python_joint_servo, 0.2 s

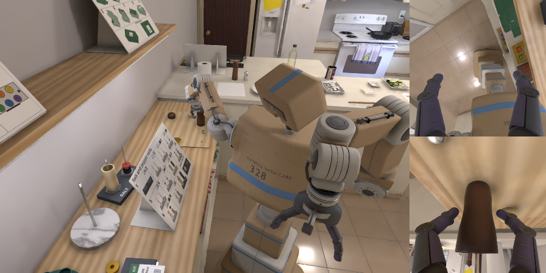R joints 59 137 -147 68 -28 15 110, -412 -680 71, -51 -13 -85, 25 -97 0, 70, tips 0 -43 146, 0 43 147. L joints 162 -4 -147 78 -50 81 -107, 377 157 374, 0 0 -100, 0 -100 0, 126, tips 0 75 146, 0 -74 147. Torso joints 495. Base. Camera 800 150 902, -69 -46 -56, -55 83 1
right.servo_j([1.022, 2.396, -2.559, 1.194, -0.480, 0.267, 1.923])
right.gripper.move(0.070)
right.move_thumb(0.000, -0.043, 0.146)
right.move_index(0.000, 0.043, 0.147)
left.servo_j([2.831, -0.063, -2.562, 1.364, -0.881, 1.405, -1.875])
left.gripper.move(0.126)
left.move_thumb(0.000, 0.075, 0.146)
left.move_index(0.000, -0.074, 0.147)
torso.move(0.495)
base.move(0.000, 0.000, 0.000)

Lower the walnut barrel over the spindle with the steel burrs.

right.servo_j([1.024, 2.393, -2.560, 1.189, -0.481, 0.269, 1.924])
right.move_thumb(0.000, -0.044, 0.146)
